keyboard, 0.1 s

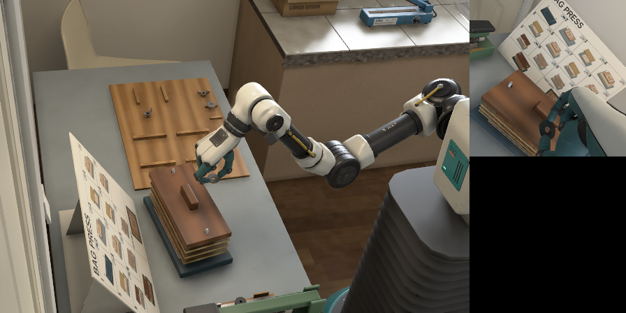R 73 1075 1102, 1 100 0, -83 1 -56, 13, tips 17 26 108, 18 65 108, 6 45 65, -10 42 57, -22 41 52. Base. Camera 1251, 8 67 74, 99 -12 0

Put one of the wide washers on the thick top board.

> a1 s20 q4 x13
